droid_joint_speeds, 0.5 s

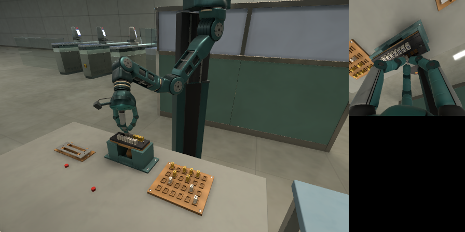R joints 71 38 83 33 -96 134, 306 -472 138, 0 0 -100, -97 24 0, 9, tips 0 -12 152, 12 7 153, -10 6 152. Torso joints 723. Base. Camera 938 -493 486, -85 30 -43, 33 94 2

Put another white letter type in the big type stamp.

[0.00, -0.01, -0.01, 0.00, 0.01, -0.01, 1.00, 0.000, 0.000, 0.000, 0.000, -0.002, 0.000, 0.000, 0.000, 0.000, 0.000, 0.000, 0.000, 0.000]
